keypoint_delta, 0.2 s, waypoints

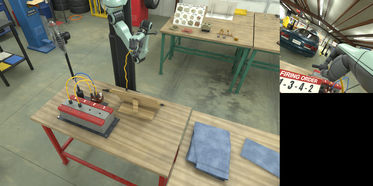R -42 720 1214, -16 83 -53, -51 -53 -68, 9, tips 21 35 148, 22 71 150, 8 54 75, -14 52 68. Base. Camera 1186, -1 67 74, 100 2 0

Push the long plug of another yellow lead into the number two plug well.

R455479508476493499485502512t504535487i505466484m500500500r500500500 B500500500
